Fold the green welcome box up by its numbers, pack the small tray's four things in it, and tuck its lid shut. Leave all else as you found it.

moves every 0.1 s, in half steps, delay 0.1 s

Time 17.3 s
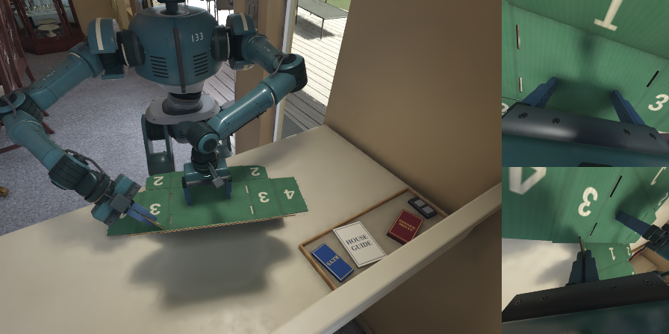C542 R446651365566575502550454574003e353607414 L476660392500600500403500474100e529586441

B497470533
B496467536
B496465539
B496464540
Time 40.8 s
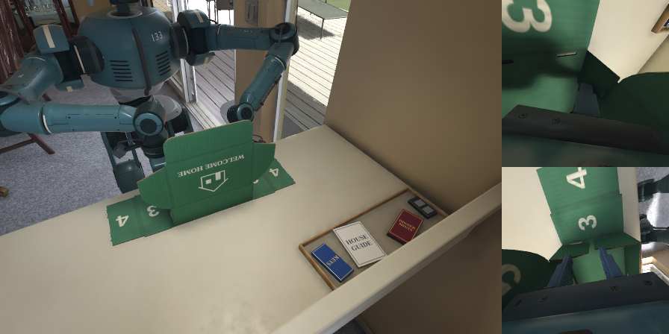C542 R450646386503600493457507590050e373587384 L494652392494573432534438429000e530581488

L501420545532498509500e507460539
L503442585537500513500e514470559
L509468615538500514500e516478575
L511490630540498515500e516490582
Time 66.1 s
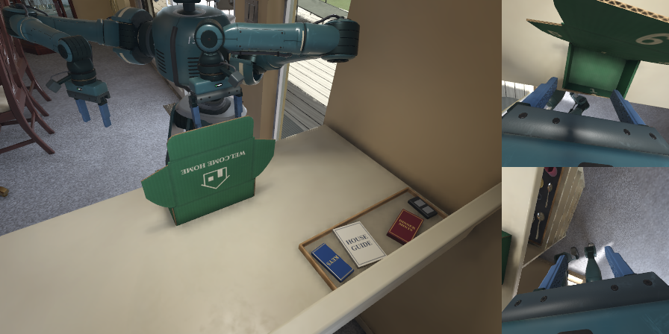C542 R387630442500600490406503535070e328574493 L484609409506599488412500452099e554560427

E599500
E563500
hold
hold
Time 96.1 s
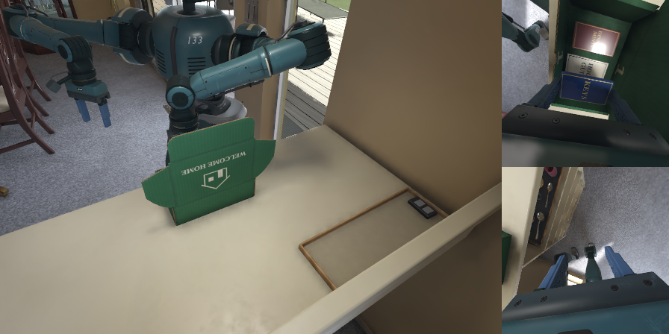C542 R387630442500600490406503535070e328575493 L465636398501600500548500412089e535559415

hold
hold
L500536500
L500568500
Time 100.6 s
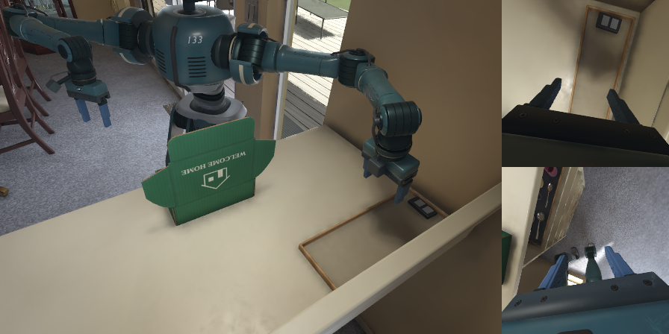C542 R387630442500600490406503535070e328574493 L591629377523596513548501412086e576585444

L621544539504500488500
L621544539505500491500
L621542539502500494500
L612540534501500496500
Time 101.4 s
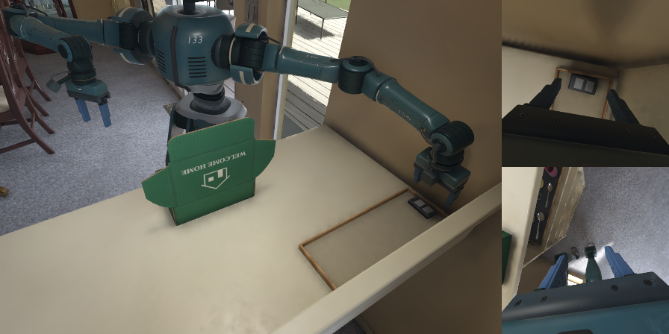C542 R387630442500599490407503535070e328574493 L628644388529594517549500413086e575588444

hold
hold
L496540502500504500500
L492576501500508500500
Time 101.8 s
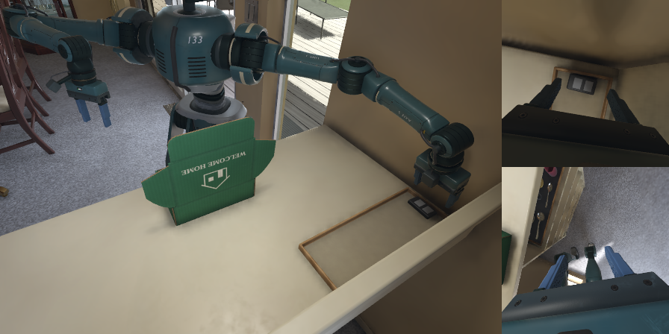C542 R387630442500600490406503535070e328574493 L629645387530594516548500412086e575587443

L495578503
L497556500
L500530500
hold
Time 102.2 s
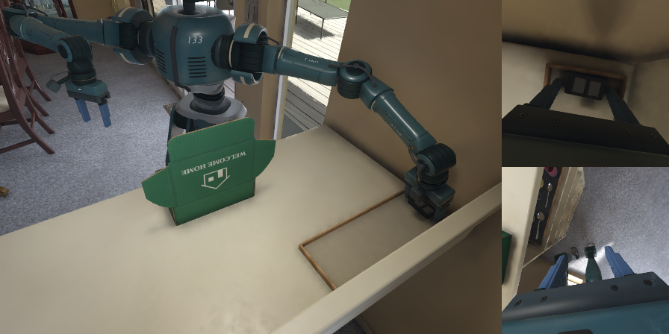C542 R387630442500600490406503535070e328574493 L628660388531594516546500411086e575590443

hold
hold
L500500500500500500495
hold
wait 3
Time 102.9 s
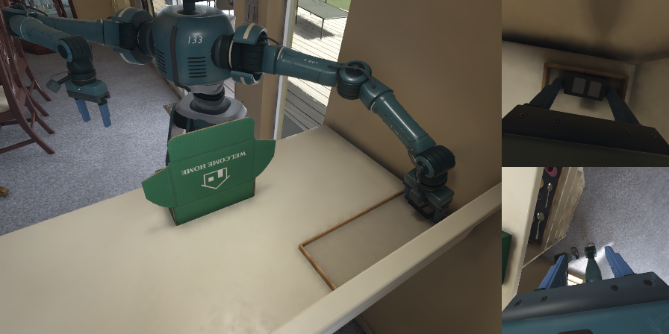C542 R387630442500600490406503535070e328574493 L628660387531594516545500411086e574590442

L500498500500500500495
hold
L499500502500500500495
hold
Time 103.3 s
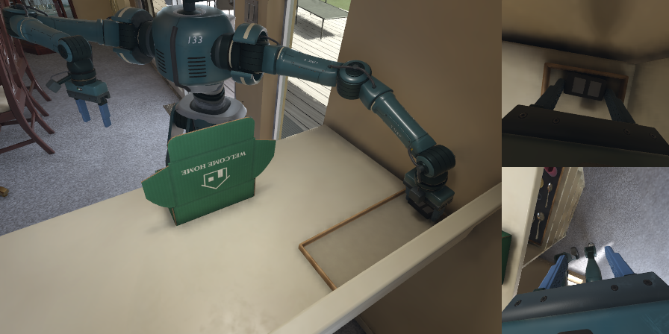C542 R387630442500600490407503535070e328574493 L628660387531594516545500411076e574590442

L500500500500500500495
hold
L500502500500500500495
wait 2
L500488500
L498468499
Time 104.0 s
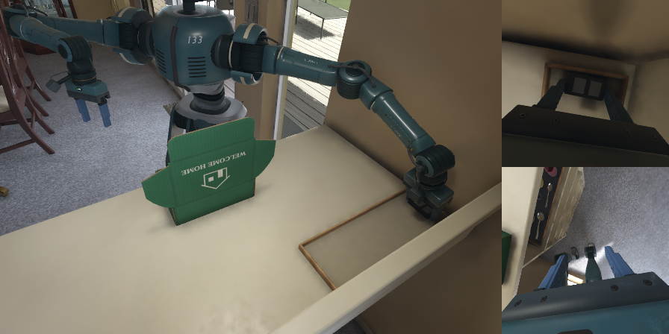C542 R387630442500599490406503535070e328574493 L628660388531594516545500411071e575590442

L491428495
L478398492
L444404483
L411426474
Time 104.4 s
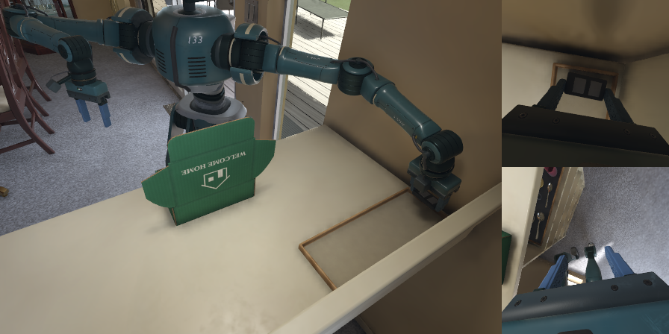C542 R387630442500600490406503535070e328574493 L625647387531594515545500411071e577589446

L390446467
L383456467
L380460464
L380462464
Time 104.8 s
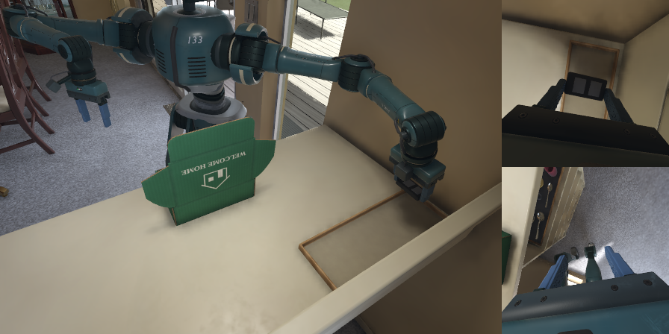C542 R387630442500600490407503535070e328574493 L601632380531594515545500411071e576586445

L379462469
L378460476500498503500
L381454494
L386450511e486472486
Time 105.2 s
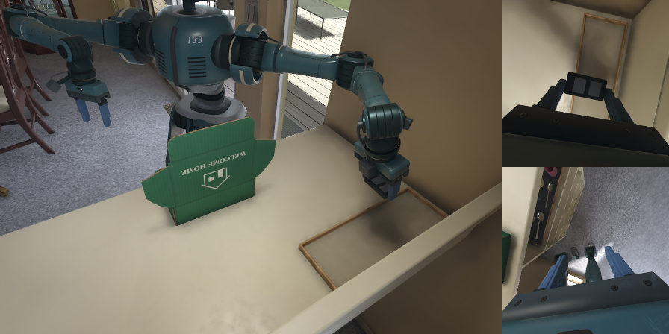C542 R387630442500600490406503535070e328574493 L579625374531594516546500411071e572583439

L402452529500498500500e491462495
L417456539e497454510
L421456547e494446511
L413450553e490438512
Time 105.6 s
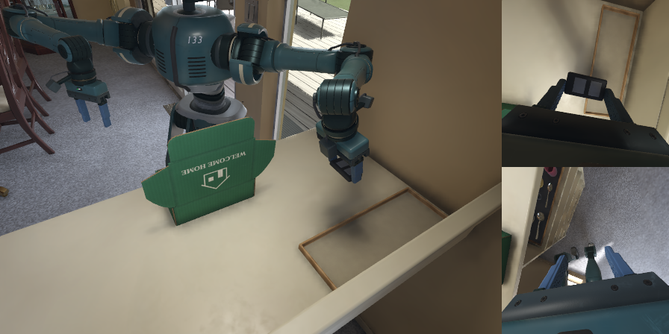C542 R387630442500600490406503535070e328574493 L557614379531594516546499411071e570575438

L405448560e484432513
L402450567502498501500e483438512
L406458575e482450509
L411470588e490462512
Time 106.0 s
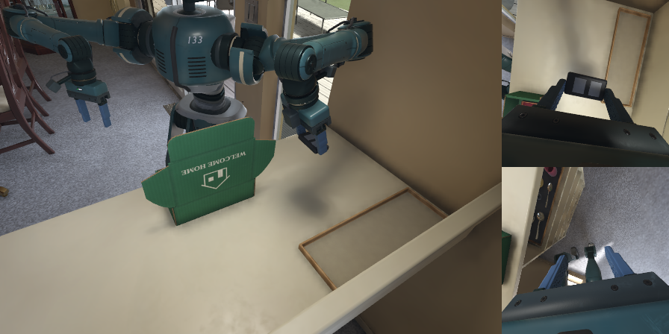C542 R387630442500600490407503535070e328574493 L537604391531594516547499412071e567562440

L415484596500498503500e494476511
L418496601e496494499
L416510591e486502479
L406530568e463490460
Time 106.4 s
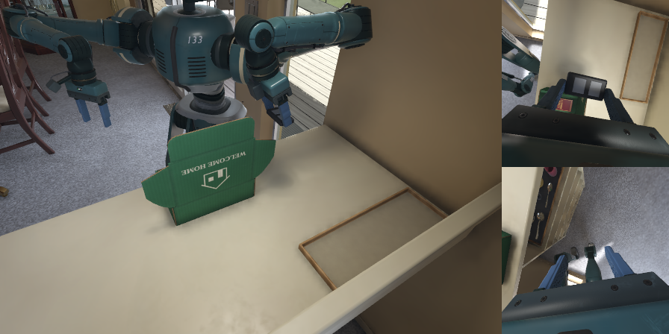C542 R387630442500600490406503535070e328574493 L519599411531594515547499412071e565557442

L396550539
L395566505
L403580480
L418594465
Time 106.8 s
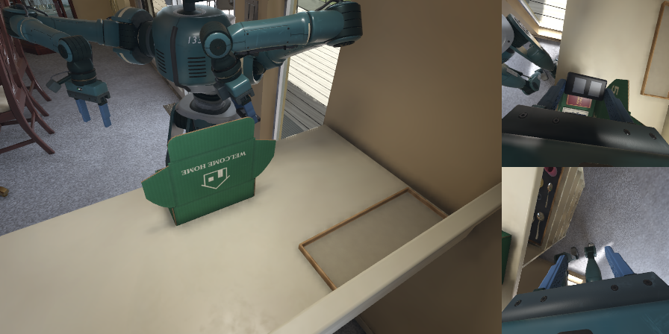C542 R387630442500600490407503535070e328574493 L499609420531594516547499412071e553552431

L437606457
L458616453e450552441
L479602460
L492558475
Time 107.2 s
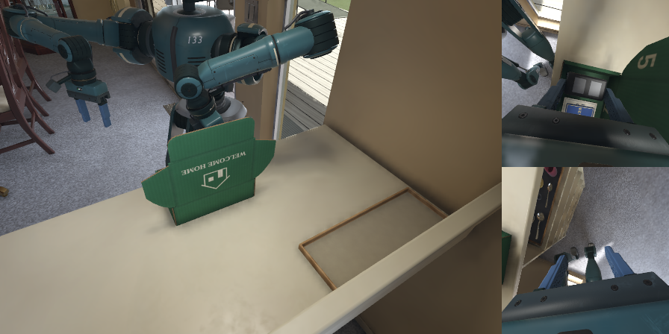C542 R387630442500599490406503535070e328574493 L485630412531594517548500412071e538556418

L498518490
hold
hold
L500530500e502530488
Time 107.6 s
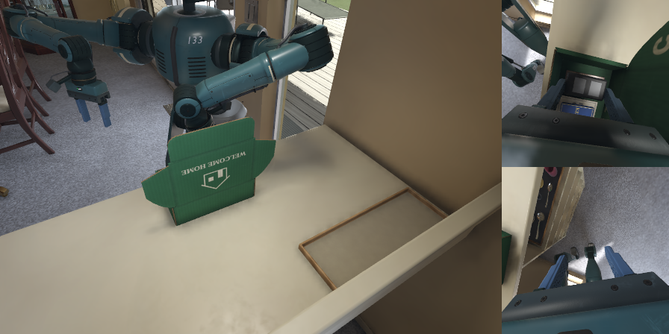C542 R387630442500599490406503535070e328574493 L484637409530594516548500412071e536560415

L500560500e501548480
L501576498e494546479
L498572499
L499558502e493536487
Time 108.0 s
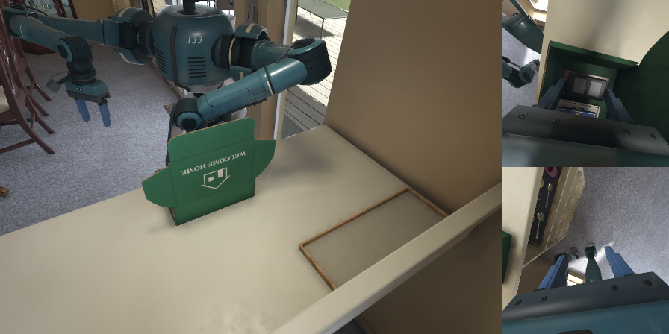C542 R387630442500600490407503535070e328574493 L484648408530594516548500412071e535568412

L502540501e502538491
L500522500e504526495
L500508500500500500510
hold
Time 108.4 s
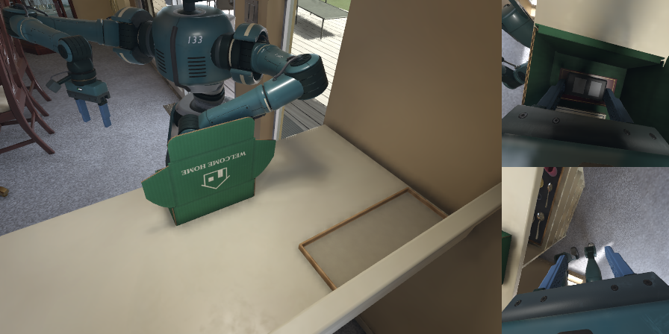C542 R387630442500600490406503535070e328574493 L484657408530594516548500412071e535575410

hold
hold
L500498500
hold
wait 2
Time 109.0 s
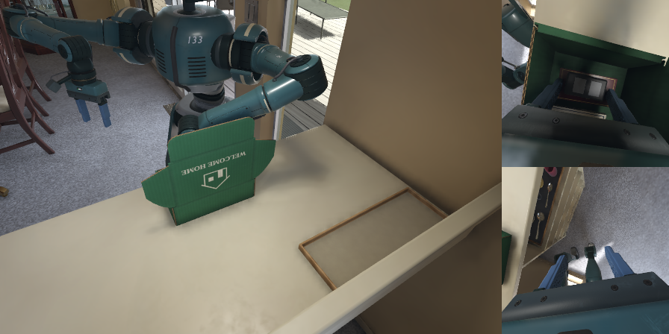C542 R387630442500600490407503535070e328574493 L484657408530594516548500412081e535575410

L502478501
L502456501
L502446504
L502448504502502501500
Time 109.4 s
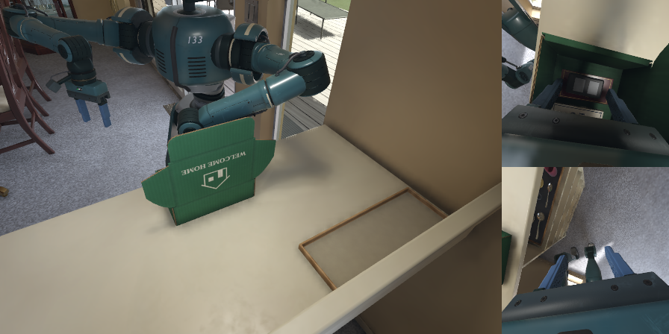C542 R387630442500600490406503535070e328574493 L484651409530594516548500412081e536573411

L500450503499508504500
L499448502497518507500
L494450501495540516500
L489450501491558524500e538484526
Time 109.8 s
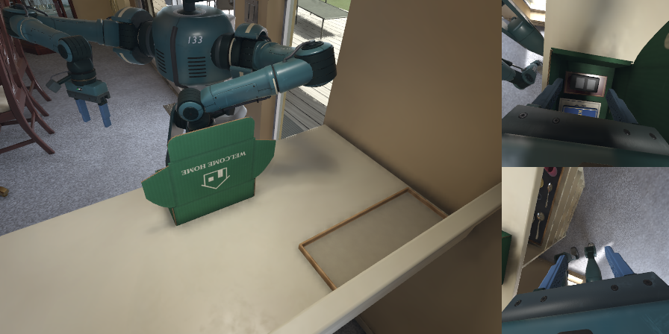C542 R387630442500600490406503535070e328574493 L484640409527596512538500408081e540569414

L479454504490566528500e540486527
L471458507490568528500e535494523
L461466510490568528500e529502518
L457472512490564528500e521504515
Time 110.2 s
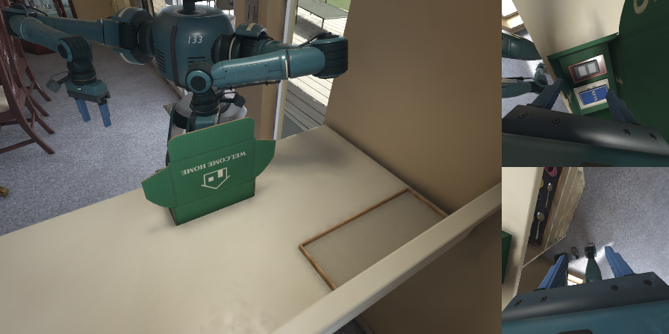C542 R387630442500600490406503535070e328574493 L478629411506600493484494401081e549566420

L472482509493540518500
L489494504498514506500
hold
hold
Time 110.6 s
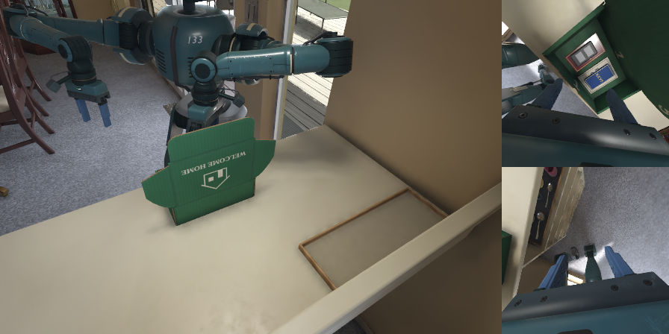C542 R387630442500599490407503535070e328574493 L474627412497599490467489406081e551567421

hold
B500497506
B499493516
B499488527
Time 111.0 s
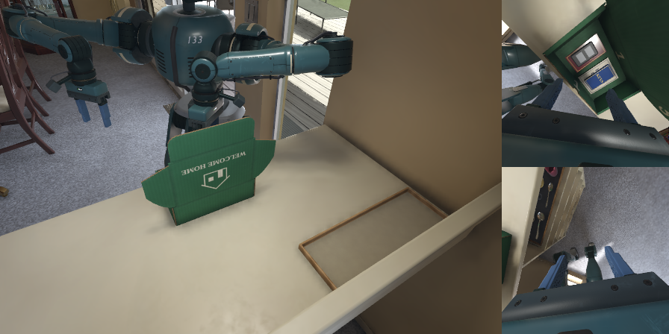C542 R388630441500600490406503534070e327574492 L475627412497599490469490406081e551567421

B499482537
B499477548
B498474557
B498470564
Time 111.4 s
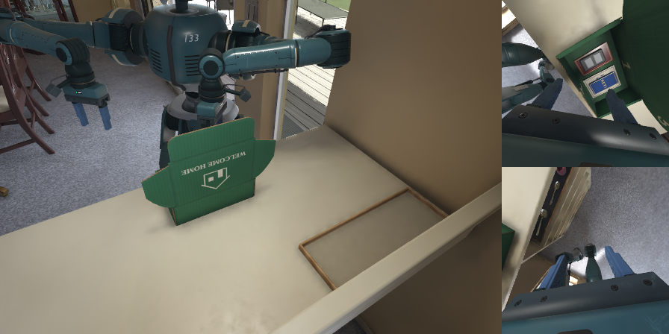C542 R389630435501600490402503520070e322574476 L480627419498599490483490402081e554567440

B498467570
B499465575
B499464578
B499463580
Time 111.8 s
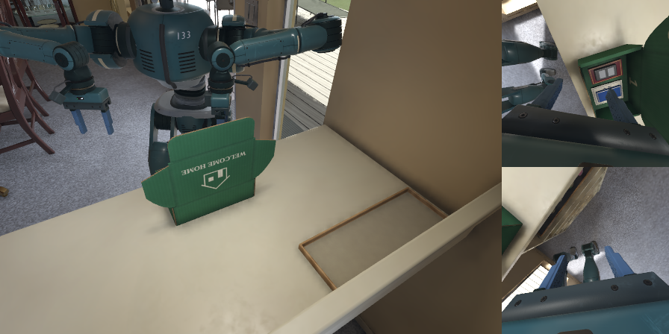C542 R393630428503600491400503501070e320574459 L485627430500599490502490401081e554567461

B499463579
B499464577
B498466574
B498468570
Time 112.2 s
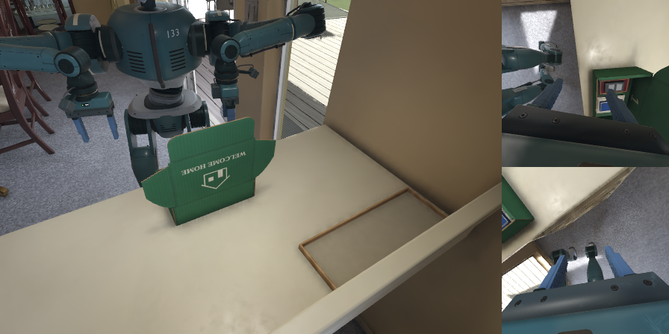C542 R399630421505600492402503478070e321574433 L488627444503599490525490404081e548567490

B499471563
B499475555
B499479546
L502500500 B499484536
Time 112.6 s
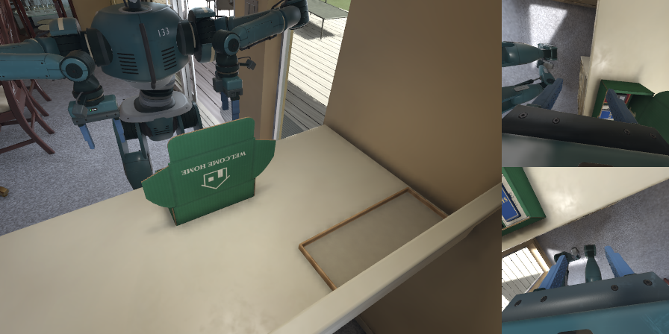C542 R405630416507600493408503461070e326574413 L489627454504599491542490410081e539567512

B499488525
B499494513
hold
hold
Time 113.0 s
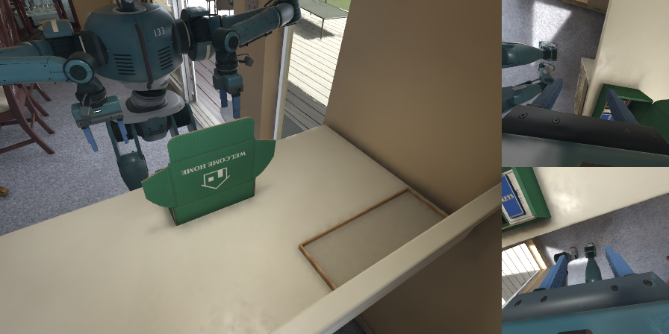C542 R408630414507600493411503455070e330574405 L488627458505599491548490413081e533567521

hold
hold
hold
hold
E499500
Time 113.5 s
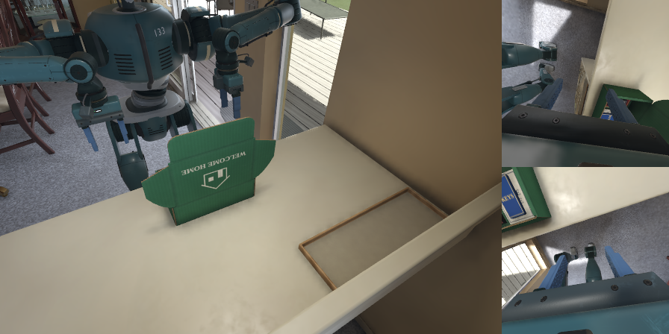C542 R408630415507600493411503455070e330574405 L489627458505599491547490413081e534567521

E485500
E459500
E425500
E394500
E370500
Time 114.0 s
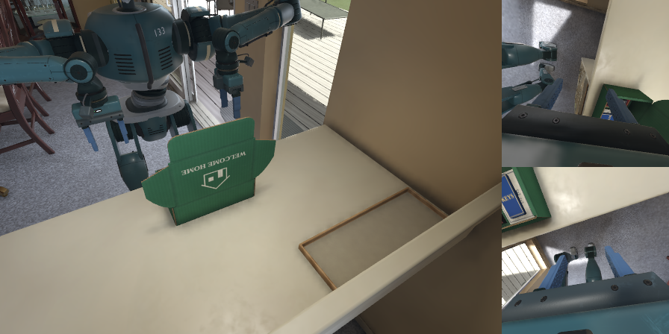C542 R408630415507600493411503455070e330574405 L489627458505599491547490413081e534567521

E360500
E363500
E381500
E411500
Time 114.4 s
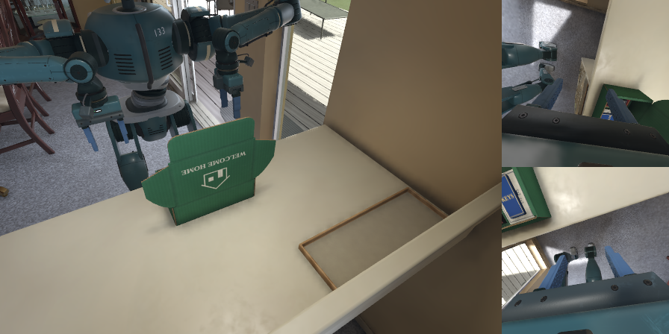C542 R408630415507600493411503455070e330574405 L489627458505599491547490413081e534567521

E448500
hold
hold
hold
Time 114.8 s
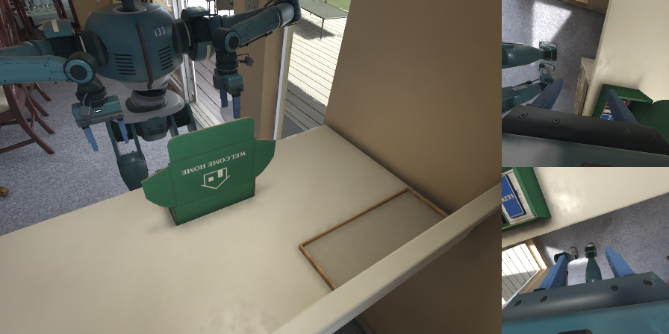C542 R408630415507600493411503455070e330574405 L489627458505599491548490413081e534567521

hold
hold
hold
R511488472510524498460 L530486469497500510460
R523474444518548496460 L561472437495500518460
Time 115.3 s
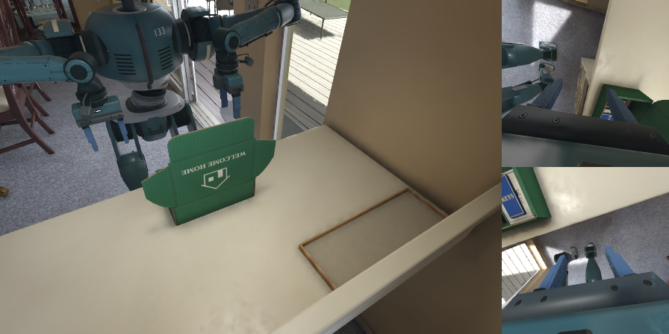C542 R408629413507600495408505461069e330574405 L491626456503599490548490413081e534567521

R530470432522558493460 L577466423495500522460
R530470432522560493464 L577464423494502524460
R530470432522560496500 L574464426492502523461e499504481
R530470432522558496500 L574464426493500521500e496500466
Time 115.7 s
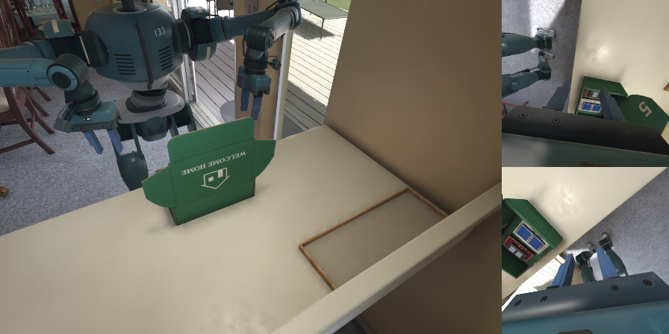C542 R414623400511599506401511500037e332574404 L505619442487598487548494413049e535570521

R530470432522558493500 L575464424493500521500e492500451
R531470430522558493500 L573466423493500521500e488500441
R531470433519556494500 L564470419493500521500
R530470436518554496500 L554476413494500520500
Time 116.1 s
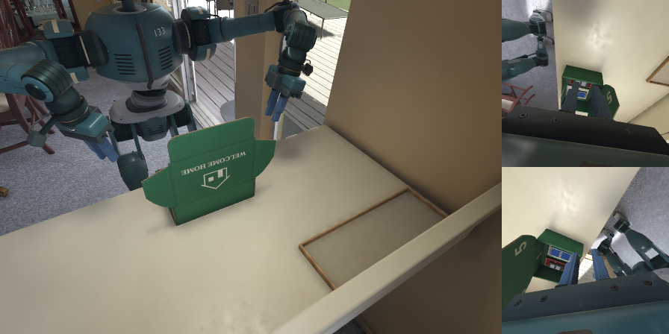C542 R421617385520597517410511543024e339574402 L521611426471594482548498412024e533570512

R533472434521556495500e540490494 L529490404495500513500
R539474432521558495500 L503506397497500505500
R548478435519556494500 L491510425
R556486442516548495500 L495506468
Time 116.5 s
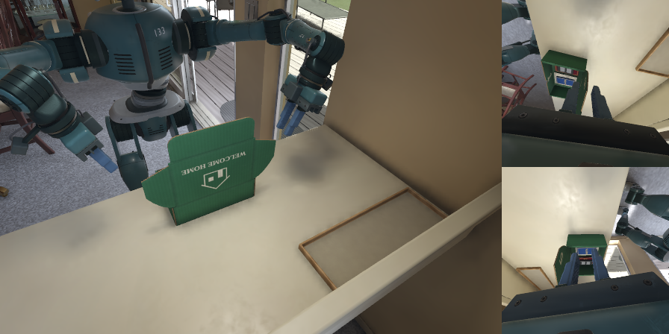C542 R429611371531593521436504577024e348572400 L525610406462590480547501412024e525572490

R566498454511532497500
R573506466
R552510480
R523506492
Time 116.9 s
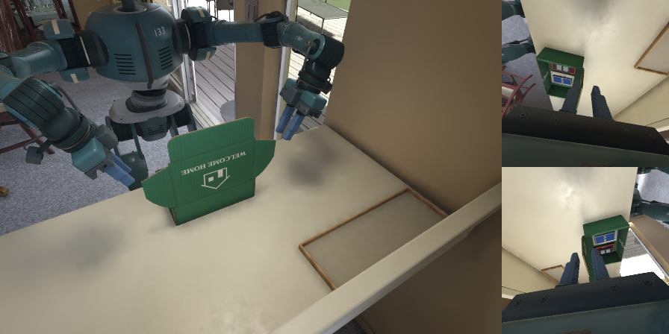C542 R443611362537591522452499588024e368573400 L525611404463591480548500412024e522573486

hold
hold
R509522505 L489524494502500501500
R519542510500502500476 L479546489502500501476
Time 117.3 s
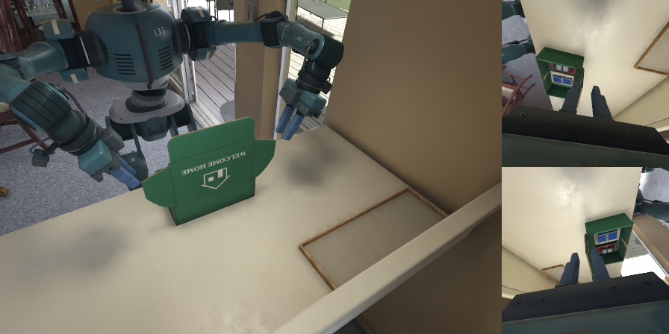C542 R444611361537591521452499588024e369573400 L525611404463591480548500412024e522572486

R521548511 L477550488
R515538510500504500500 L482538491500498500500
R505522512500512500500 L488522501499488502500
R498510512500524500500 L489510508500476500500
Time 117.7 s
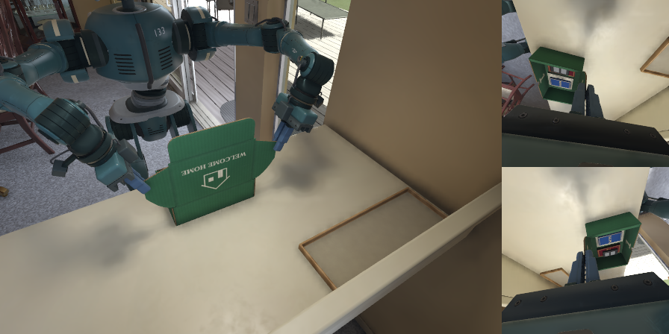C542 R447619364537591520455499589003e369577399 L521619402463591480549501413003e522576485

R499508518499536502500e452482501 L485508510500462500500
R499508522499546502500 L480508512500452500500
R499508527499552502500 L476508515500448500500
R501506528500554500500 L475506512500446500500e514474546
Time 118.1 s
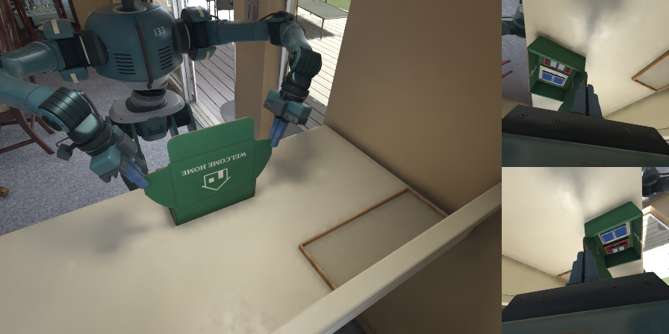C542 R446619368542591506487500599002e356573399 L517619406472591469575501434002e529573498

R504506527502552501500 L473506508500446500500
R508506527501552503500 L471506507503446499500
R511504526501552503500 L471504507503448499500
R511504526499552502500 L472504505500448500500
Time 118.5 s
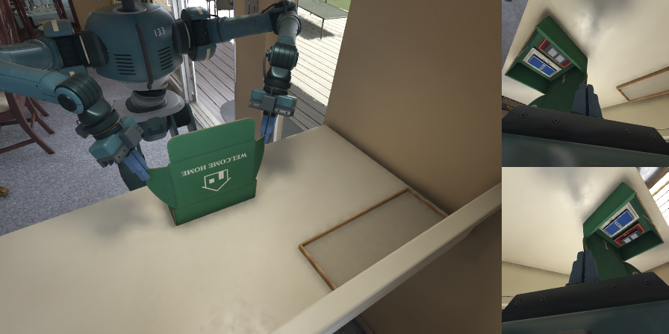C542 R446619373541591492521499598002e352568401 L513619408485591461593501464002e530569503

R514504525499552502500e518460512 L472504501500448500500
R516504525499552502500e529458513 L473504499501446498500
R518502521500552500500e538462514 L472504497503446499500
R518502521500552500500e544466515 L472504497502448501500
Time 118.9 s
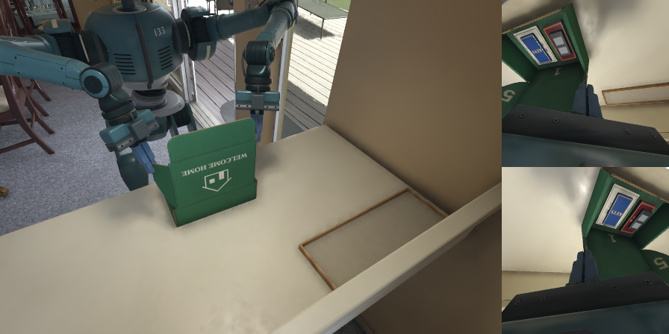C542 R449619379535591477557500582002e355560403 L507619409501591458600500503002e528562504

R522502519499552502500e552468517 L474504493500448500500
R524502515499552502500e559472518 L475504491501446498500
R525502513501552503500e562478520 L477504488503446499500
R522500514500548500500 L479504489503450499500
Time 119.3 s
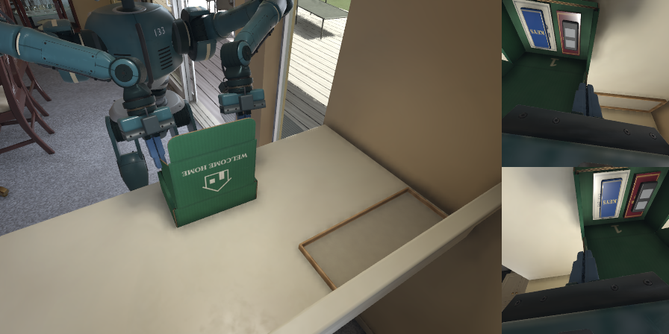C542 R453619382523591465584500555002e365554407 L502619408517591462591500541002e522555498

R515500510500530500500 L488504493500468500500
hold
hold
hold
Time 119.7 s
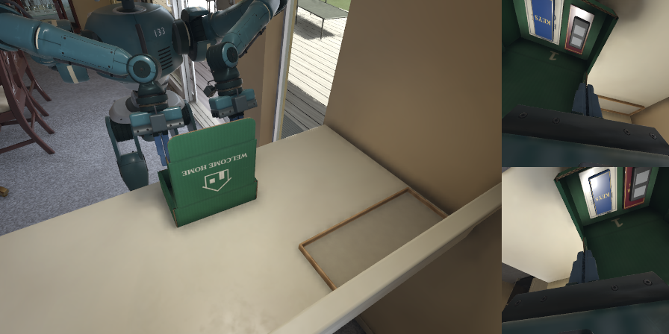C542 R455620384516591462592500539002e373551410 L499619407523591465582500557002e516552492

R494514515481504492500 L499516511483502489500
R488526530464506483500 L493530526466504479500
R485530537460502481500 L487534532463504480500e523512524
R488528527466500484500 L489530526468500483500e528536508
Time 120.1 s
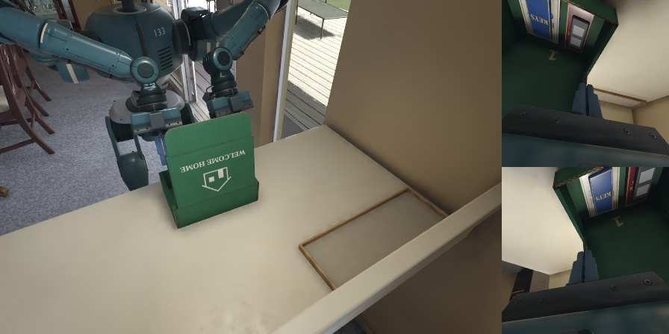C542 R453623388523581446593498537002e372548411 L498623410531581450584502555002e518551496

R490528522467500485500 L489530521470500484500e527544501
R489528521470500484500 L489530521472500485500
R490528519470500484500 L490530519472500485500
R491530516469500486500e541534490 L490532515472500485500
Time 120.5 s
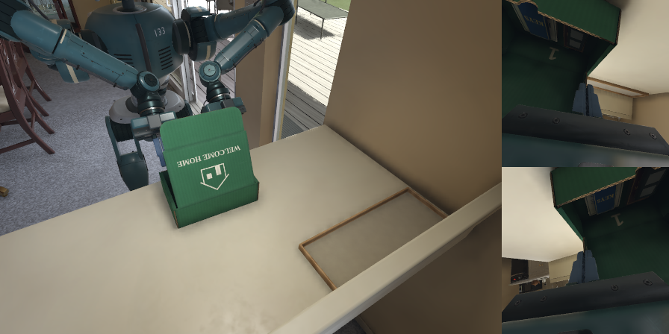C542 R451629393532563429593496538002e377547413 L496629415540563433584505554002e523559496

R492526511472496489500e530544482 L495528513477504483500
R492522507475490496500e520538484 L498522512484510483500e497516485
R491518504478488499500 L494520511488514484500e460462465
R491514504482490499512 L500516509491510486500e428424448
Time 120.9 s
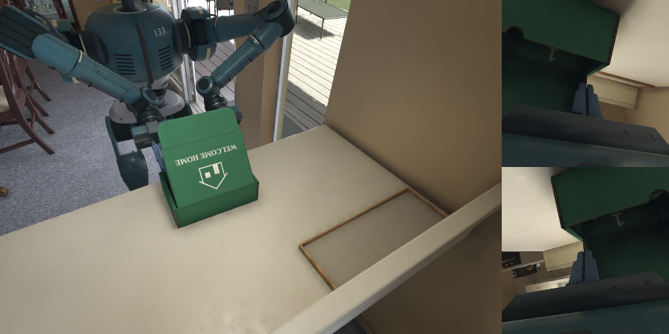C542 R449634395539546420590498543002e383555410 L495634418543545422587503549002e524566492

L502508505498506492500e444442465
hold
hold
R497498505
